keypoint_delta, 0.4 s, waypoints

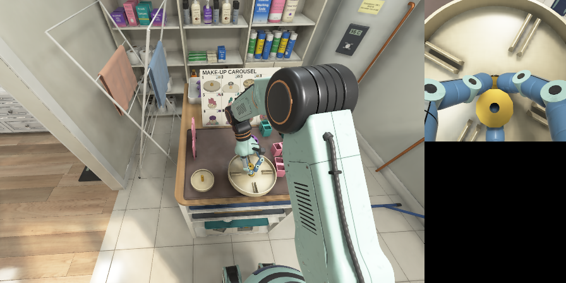R 167 613 360, 30 84 -45, -95 27 -12, 9, tips 0 -12 144, 9 5 144, -13 7 145. Base. Camera 1532, 0 76 64, 100 0 0

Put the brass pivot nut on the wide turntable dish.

R526481495464527532478519539t500502500i499500499m505497498 B499500500
